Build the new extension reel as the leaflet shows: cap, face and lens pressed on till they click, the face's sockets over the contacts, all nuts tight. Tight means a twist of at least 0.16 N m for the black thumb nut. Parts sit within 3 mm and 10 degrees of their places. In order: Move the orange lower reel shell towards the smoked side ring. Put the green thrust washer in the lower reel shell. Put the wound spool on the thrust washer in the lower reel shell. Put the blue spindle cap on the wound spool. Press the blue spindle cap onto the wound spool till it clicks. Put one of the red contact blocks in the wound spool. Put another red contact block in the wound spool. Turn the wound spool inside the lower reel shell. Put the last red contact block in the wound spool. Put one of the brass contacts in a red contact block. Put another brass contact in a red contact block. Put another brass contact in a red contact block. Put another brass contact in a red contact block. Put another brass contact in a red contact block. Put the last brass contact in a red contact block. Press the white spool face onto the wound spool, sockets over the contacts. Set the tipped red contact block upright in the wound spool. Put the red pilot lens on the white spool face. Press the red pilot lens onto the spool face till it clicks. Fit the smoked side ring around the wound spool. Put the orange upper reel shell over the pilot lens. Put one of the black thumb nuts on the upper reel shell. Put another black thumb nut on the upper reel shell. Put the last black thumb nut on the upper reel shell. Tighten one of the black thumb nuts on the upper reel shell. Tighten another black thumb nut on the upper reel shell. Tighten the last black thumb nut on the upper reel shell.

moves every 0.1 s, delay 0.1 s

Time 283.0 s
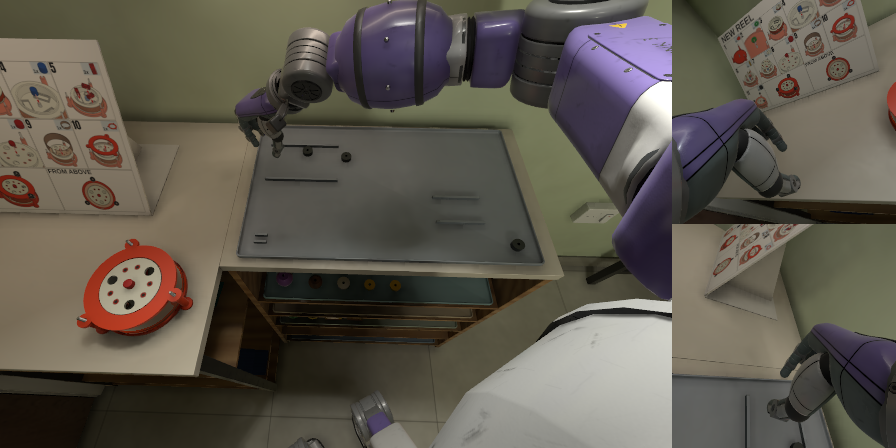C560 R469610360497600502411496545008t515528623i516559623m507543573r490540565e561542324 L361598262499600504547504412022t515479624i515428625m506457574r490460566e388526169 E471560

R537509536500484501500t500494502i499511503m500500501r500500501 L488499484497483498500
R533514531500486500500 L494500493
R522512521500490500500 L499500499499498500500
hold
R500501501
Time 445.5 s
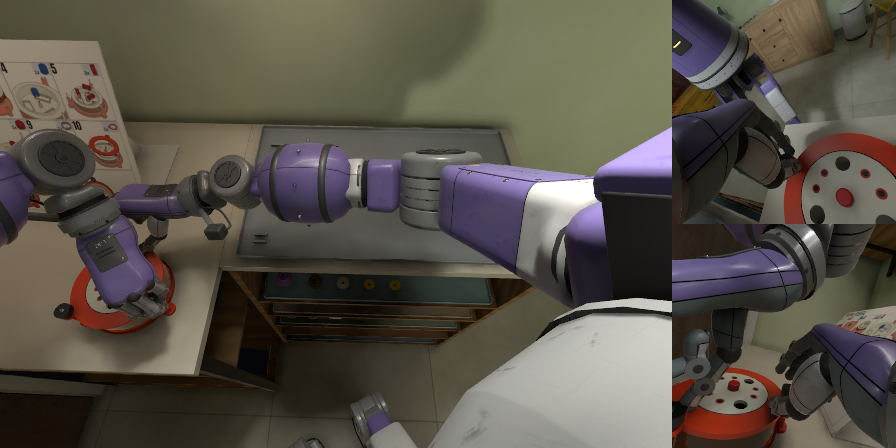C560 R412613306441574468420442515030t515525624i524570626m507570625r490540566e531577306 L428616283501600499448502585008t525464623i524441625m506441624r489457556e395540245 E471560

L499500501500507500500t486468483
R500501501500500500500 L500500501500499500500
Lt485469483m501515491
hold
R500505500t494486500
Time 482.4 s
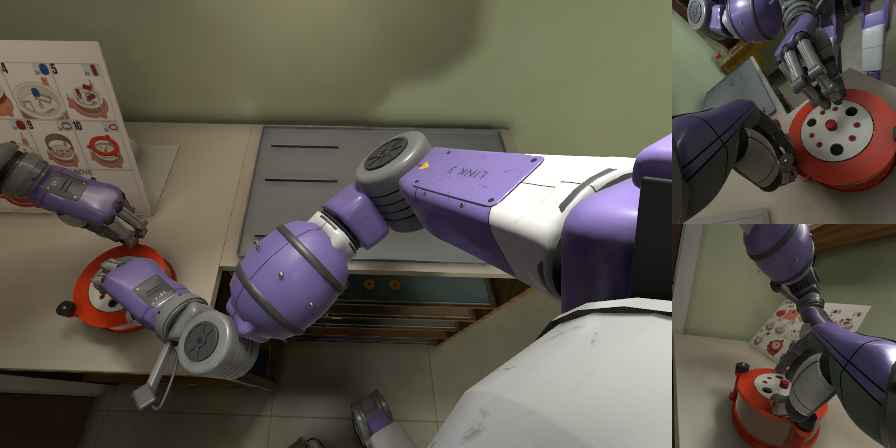C560 R418614282434574513448442563028t515527622i524570626m507570625r490540566e519574306 L409615309502600499400502509014t516468624i524439625m506438625r490457556e400548249 E471560

L499500501500505500500t499496499i499502499m500502499
Rt493478502 L499500501500509500500t500501500i500499500m500499500
L499499501500491500500m500499500e491497491
Rt493477502 L500499501500465501500t500502500i500499500m500499500
L499499499500448500500t500502500i500498500m500498500
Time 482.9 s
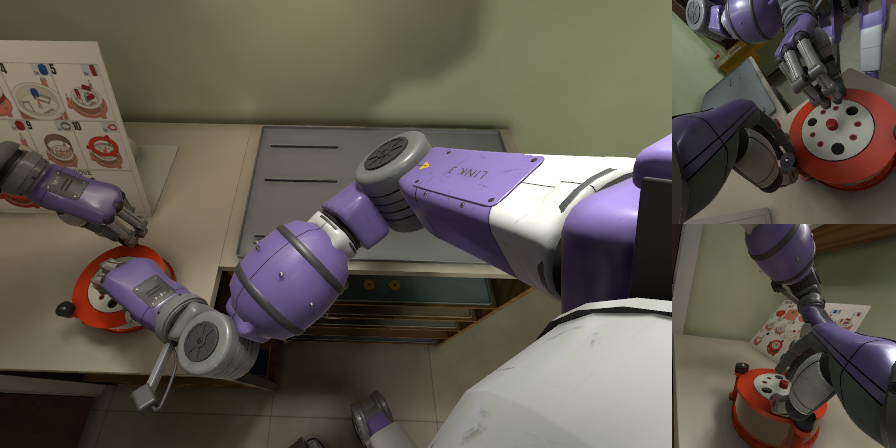C560 R418613282434574513448443563028t516527623i524570626m507570625r490540566e519574306 L409615309501600499400501495018t516469624i525437626m506436625r490457556e396547244 E471560

L499499499501443500500t500503500i500497500m500497500e468496442
Rt493476501 L499500500501446499500m500497500
L500500500501452499500t500501500e482484463
Rt493475501 L501500500501456499500t500501500i500498500r500502504
L501499500501462500500t499502500i499498500m500499500r500503506
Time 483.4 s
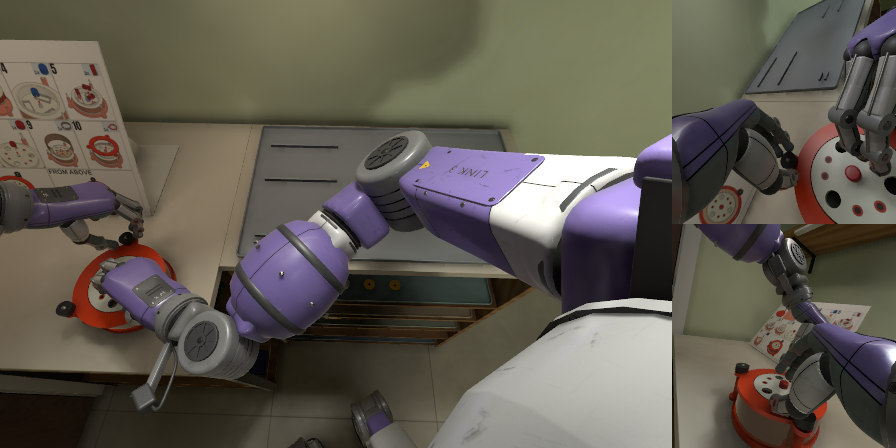C560 R418613282434574513448443563028t515527624i524570626m507570625r490540566e519573306 L408615309500600500442500419024t516472624i525433626m506433625r490458557e385541222 E471560

Rt493474500 L501500500501469499500r500502507e495484492
L501501500500471499500t499502501r500501506
L501501500500470499500r500500504
Rt493474501 L501501500500467500500
L499500501500465500500
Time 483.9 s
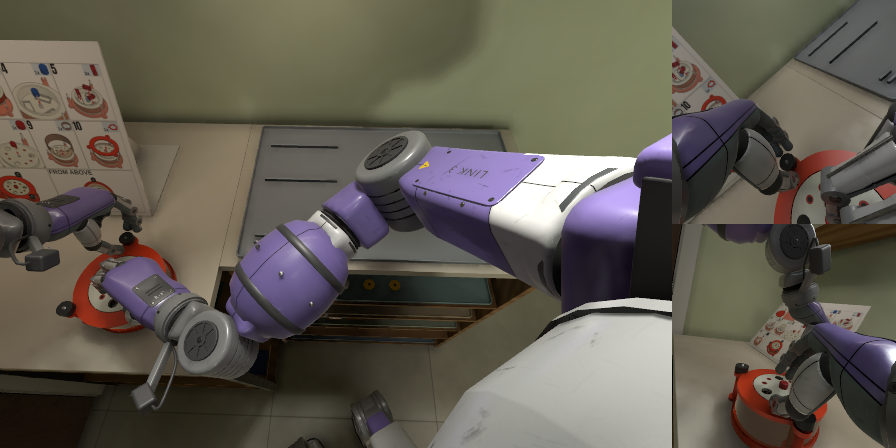C560 R418613283434574513448442563029t515526623i524570626m507570625r490540566e519573306 L409615309500600500492500400028t515475625i524432626m506432625r490460565e384539219 E471560

L499500501500460501500
L499500502501454501500e508519514
L500500502501446501500
Rt494473500 L500500502501443501500
L500501501500442501500e523520541
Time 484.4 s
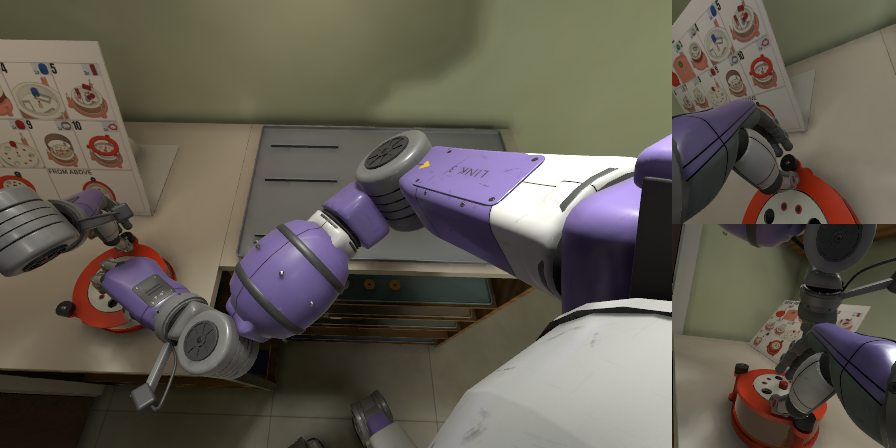C560 R418613282434574513448442563029t516526624i524570626m507570625r490540566e519573306 L409614309499600501569501427028t515475625i524432626m506432625r490460566e389549227 E471560

L499501501499443501500
Rt493472500 L500501501499442500500
L500503500499443500500e533517540
L501503500498449500500
L501502500498470501500
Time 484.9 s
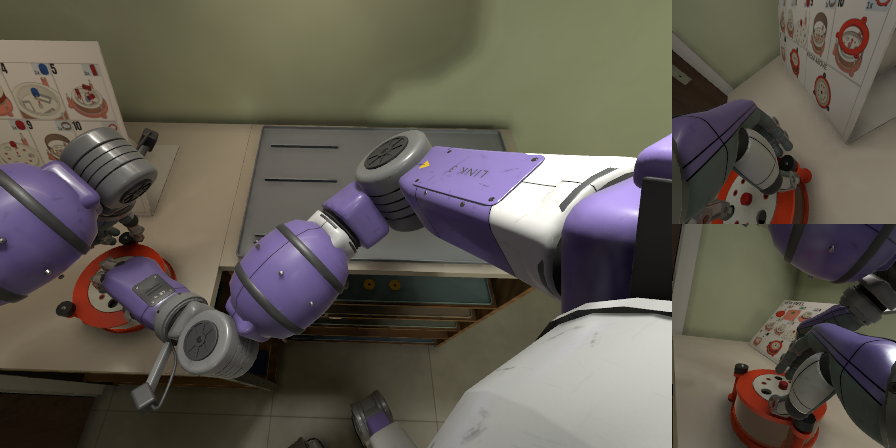C560 R418613283434574514448442563029t516526624i524570626m507570625r490540566e519573306 L409615310499600500599501516028t515475625i524432626m506432625r490460566e403558246 E471560

L501501500498489500500
Rt493472499 L499501499
L499501500500500500500
hold
hold
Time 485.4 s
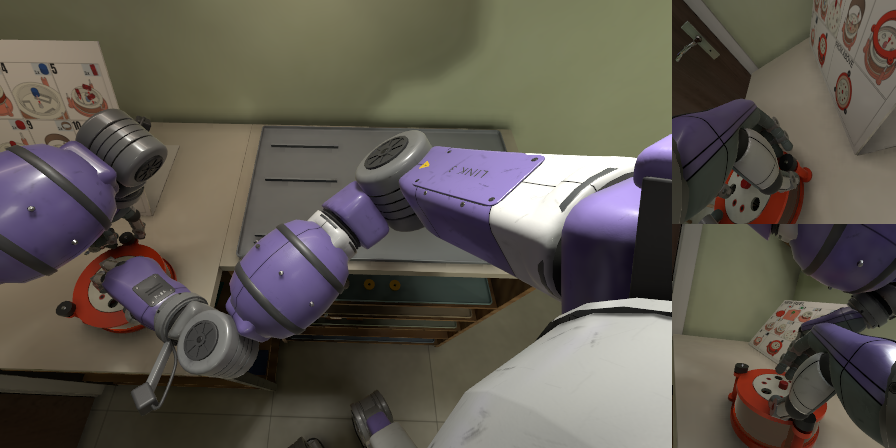C560 R418613283434574514448442563030t516525623i524570626m507570625r490540566e519573306 L409615309498600499597502526028t515475625i524432626m506432625r490460566e405558248 E471560

Rt493475501 L500500500
Rt493476501
hold
Rt493476500
Lt500497500i500502500m500501500
Rt493476501 Lt500494500i500506500m500505500
Rt493477501 Lt500494500
Li500505500m500505500
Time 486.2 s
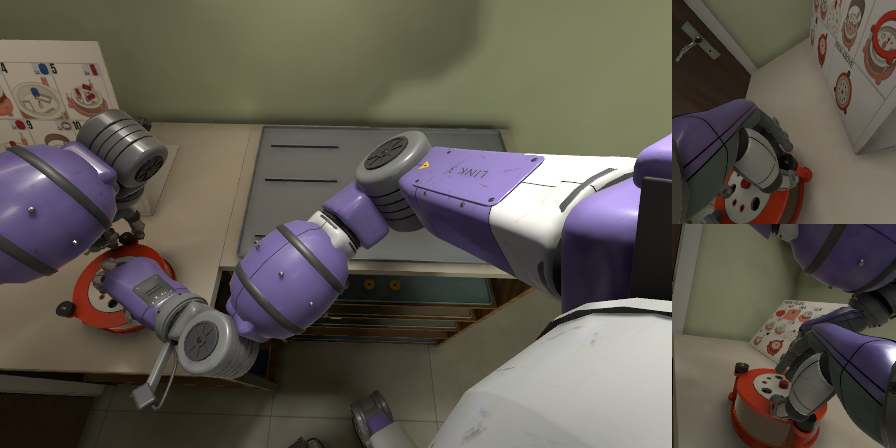C560 R418613283434574513448442563029t516526622i524570626m507570625r490540566e519574306 L409615309498600499597502526021t515471625i524436626m506435625r490460566e405558248 E471560

Rt493478501 Lt500497499i500501500m500500499
Lt501492498i499503499m500501499r500500499
L500501500500501500500t501487496i499505498m500504498r500500497
Rt493478502 L499501501500518500500t501486496i499506498
L498500500500539500500t501486496i499508498m499506499r500500497
L498500500500552500500m499506498r500500497e468484467
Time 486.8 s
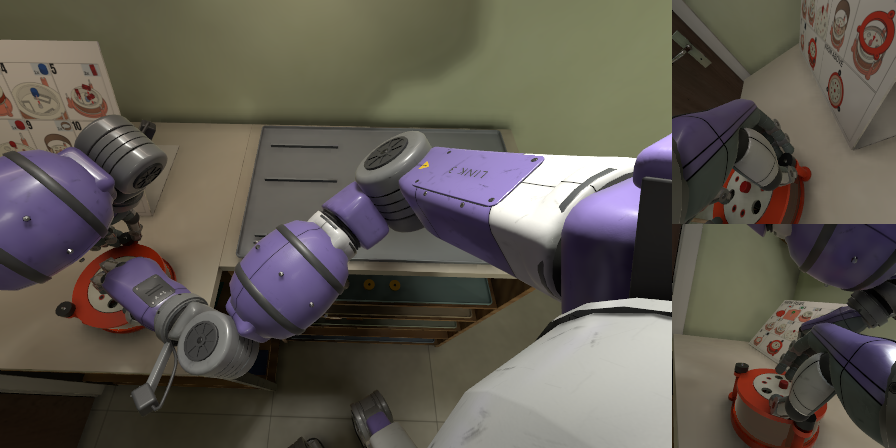C560 R418613282434574513448442563029t516526623i524570626m507570625r490540566e519574306 L409615309498600500600502501015t515468624i524438625m506438624r490460562e401557244 E471560

Rt493478501 L498500500500556499500
L498500500500556499500t500487496i499506498m500503499r500500497
L498500500500557499500t500488496i499504498e474479458
L498500500500557500500t499489497r500499497
L498500500500556499500i499504499m501502499e483476468
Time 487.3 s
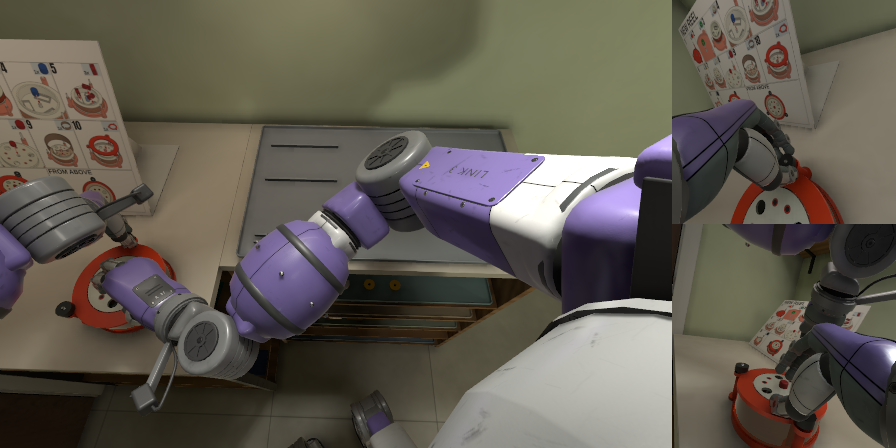C560 R418613282434574513448442563028t516527623i524570626m507570625r490540566e519574306 L409615309499600500556501417014t516468624i524439625m505439624r490459558e387547225 E471560

Rt493477502 L498501500500551499500t499487496i499506498m501503498
L498501500501545499500m500504498r500499499e492475491
L499501501501540498500
Rt493476501 L498500501500535498500r500499499
L498500502500530499500
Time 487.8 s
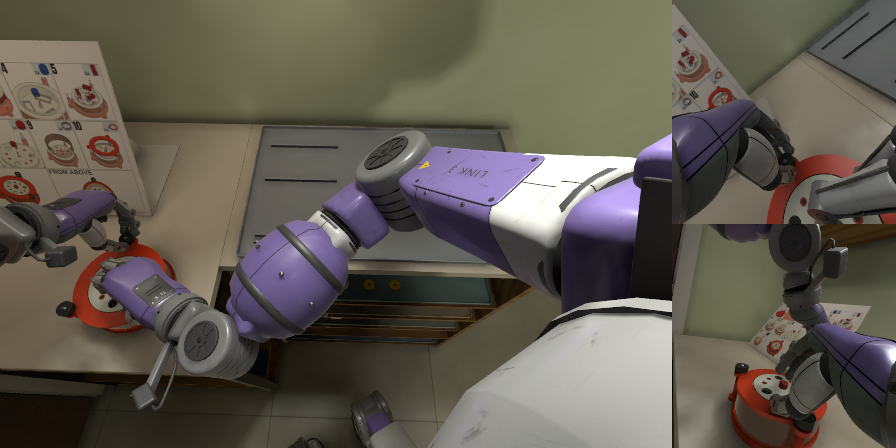C560 R418613282434574513448442563028t515527624i524570626m507570625r490540566e519573306 L409616309500600500482500402014t515467624i524439625m505438624r490458556e384536221 E471560

Rt493475501 L497500502501527500500
L497500502501528500500e503512504
L498500502500533500500e506527504
Rt493475500 L498500502500538499500
Rt493474500 L498500502500543499500t497487496i499507498m501504499r500499500
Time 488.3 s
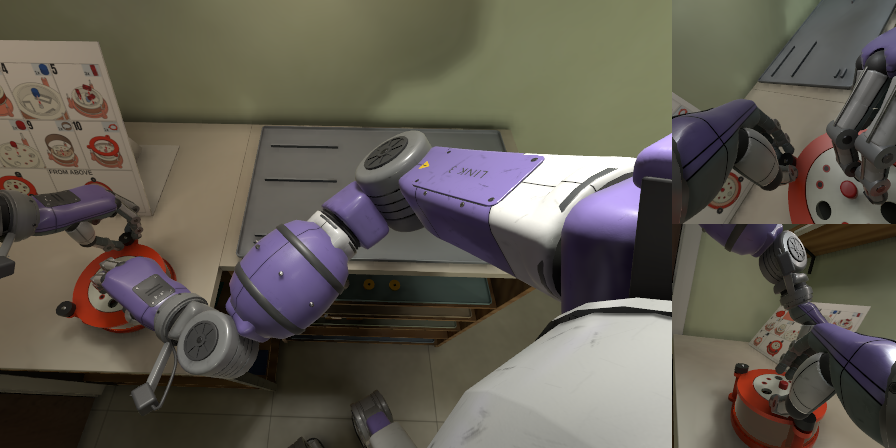C560 R418613283434574513448442563028t515527624i524570626m507570625r490540566e519574306 L409616309501600500434501425014t516467624i524438625m505438624r490458556e386542224 E471560

L499500503500550499500
L499500503500554499500
L499500502500556499500
Rt493474501 L500500502500549500500
L500500502499529500500
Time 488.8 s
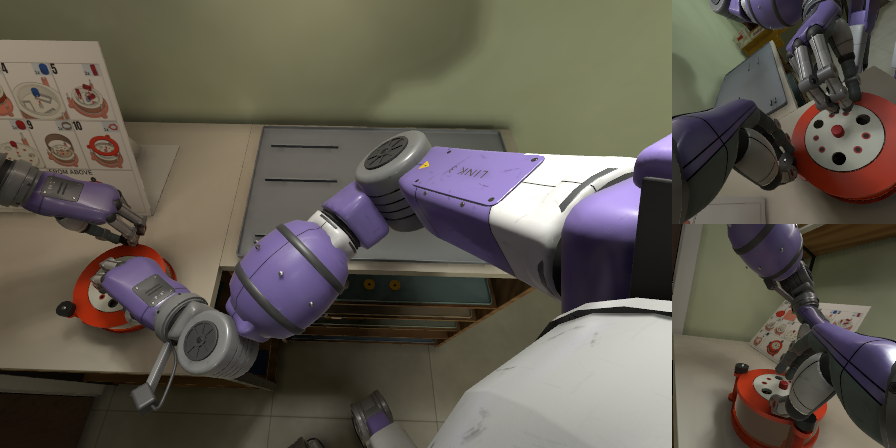C560 R418613283434574513448442563029t515526623i524570626m507570625r490540566e519573306 L409616309502600500400502506014t516467624i524438625m506438625r490457556e399547247 E471560

Rt493473501 Lt498489497m500505498
L499500501499502501500
Rt493473500
L500500501499502501500t499493498i499505499m500504499
Rt493472500 L499500501500507500500t500498500i500501500m500501500
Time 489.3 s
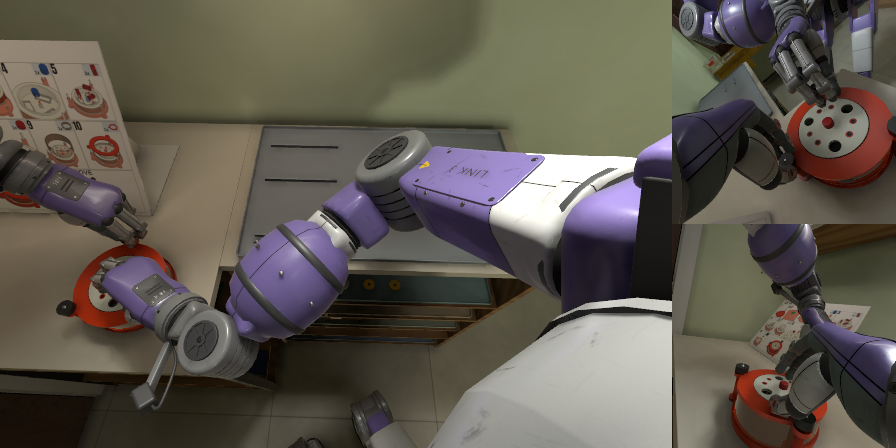C560 R418613283434574514448442563029t515526624i524570626m507570625r490540566e519573306 L409615309502600499401502517014t515467624i524438625m506437625r490457556e402547251 E471560

L499500501500503500500t500501500i500499500m500499500
L499500500500479500500t500501500i500499500m500498500e481498477
Rt493472500 L499499499499454501500t500502500i500498500m500498500
L498499498500442500500t500502500m500497500
L500499499501441500500t500505500i499496500m500496500r500501502e468494441
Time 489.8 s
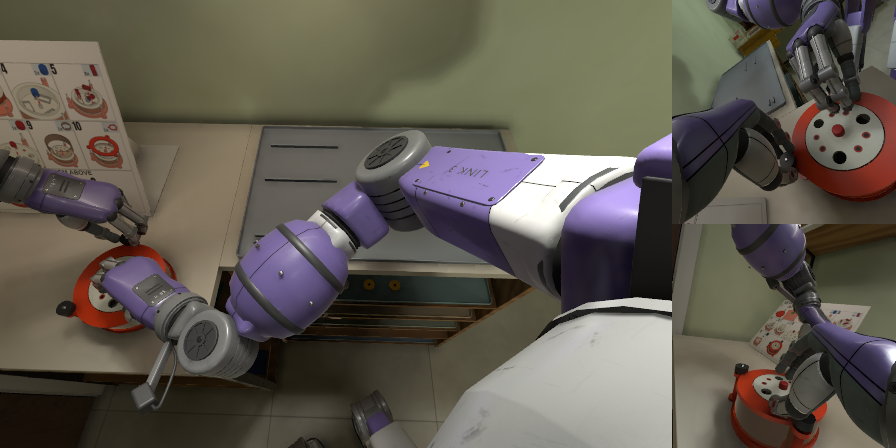C560 R418613283434574514448442563029t515526624i524570626m507570625r490540566e520573306 L409615310500600499404500471020t515470625i525435626m506434625r490457556e392546237 E471560

L500500500501448499500m500496500r500501505
L500499500501453499500m500498500r500501505e483482467
L500501499501459499500r500501505
L500500499501464499500r500501505
L501500500501469499500t500501500r500502504e495482494
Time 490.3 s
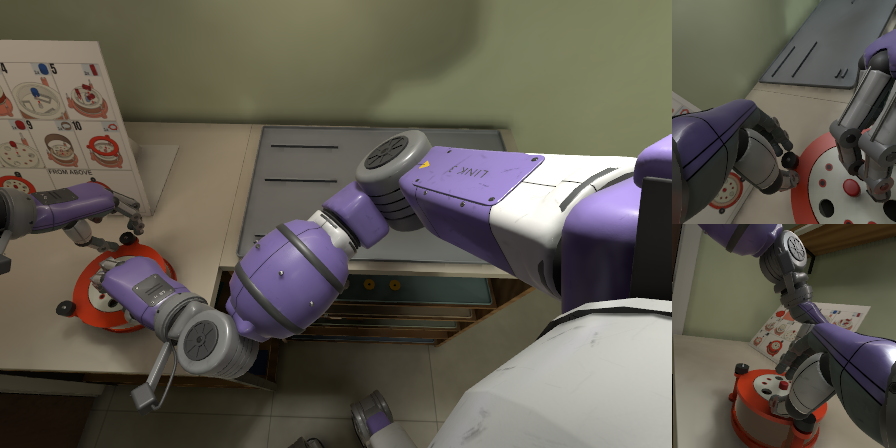C560 R418613283434574513448442563029t515526624i524570626m507570625r490540566e519573306 L409615309500600501453501412028t515474625i524431626m506431625r490459563e384539221 E471560

Rt493471500 L501500500500471500500
L501500500500471500500
L500501500500467500500r500500501
L499501501500463500500
Rt493471499 L499500502500459500500
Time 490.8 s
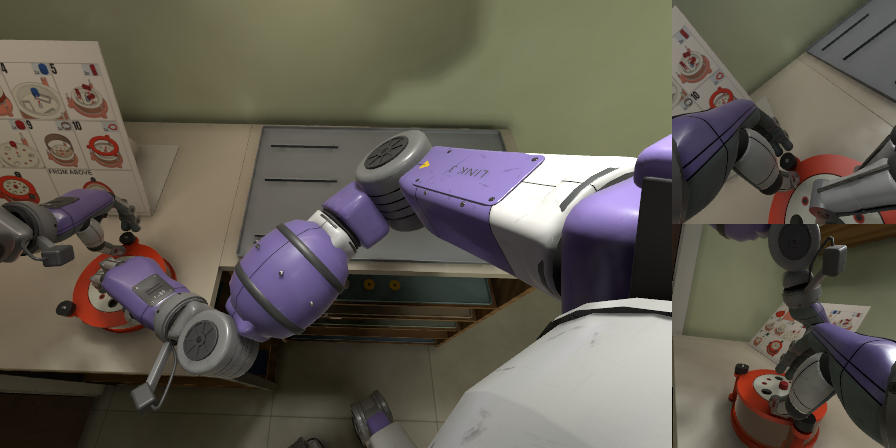C560 R418613283434574514448442563029t515526624i524570626m507570625r490540566e519573306 L409615309500600500507500400028t515475625i524431626m506431625r490460566e384540219 E471560

L500500502500452501500e509520515
L500500502500444501500
Rt493472500 L500500502501441501500e519521537
Rt493474500 L499501501500439501500
Rt494475500 L499501501499440501500e529519545
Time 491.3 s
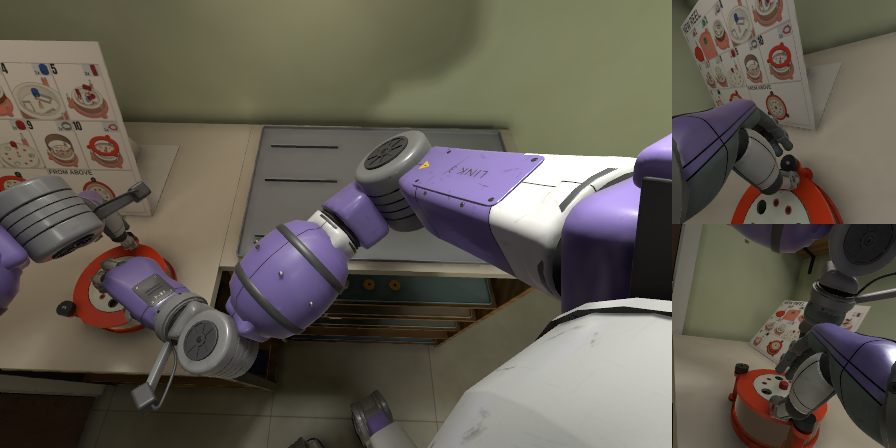C560 R418613283434574514449442563030t516525623i524570626m507570625r490540566e519573306 L409615310499600501585501448029t515475625i524431626m506431625r490460566e391550233 E471560

Rt494476500 L500502500499440501500
Rt494477501 L501502500499440501500
Rt494478501 L502503499498443500500e533508539
Rt494479501 L502503499498462500500
Rt494478501
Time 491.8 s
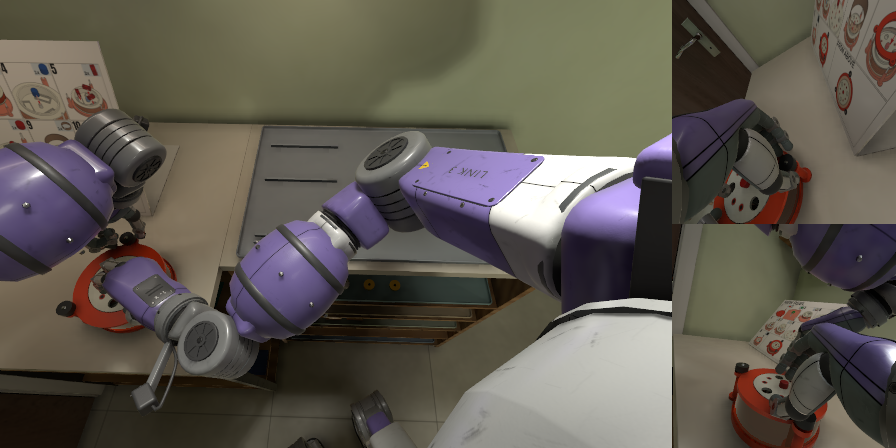C560 R418614282434574513448442563029t516526622i524570626m507570625r490540566e519574306 L409615310498600500593502538029t515475625i524431626m506431625r490460566e406556251 E471560

L500501499499497500500
hold
Rt494479502
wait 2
Lt500497500i500504500m500502501
Lt500495500i500507500m500504501
